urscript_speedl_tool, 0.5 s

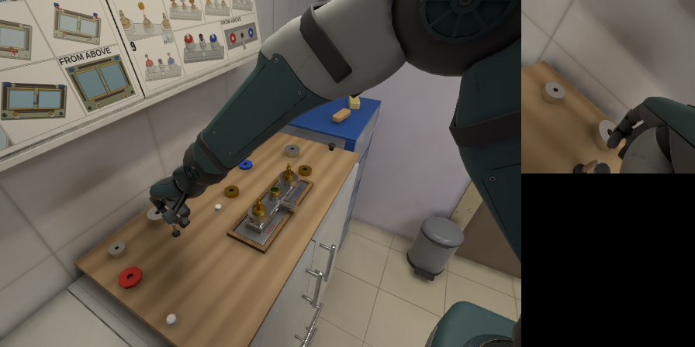R -205 444 418, -6 100 5, -82 -8 57, 12, tips 18 28 106, 18 66 107, 6 44 74. Base. Camera 553, -1 61 80, 100 2 0

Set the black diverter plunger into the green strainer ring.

speedl(in_tool([-0.001, 0.005, 0.060, 0.00, 0.00, 0.00]), a=5)
rq_move(223)
set_thumb([0.000, 0.000, 0.000])
set_index([0.000, 0.000, 0.000])
set_middle([0.000, 0.000, 0.000])
set_base([0.000, 0.000, 0.000])
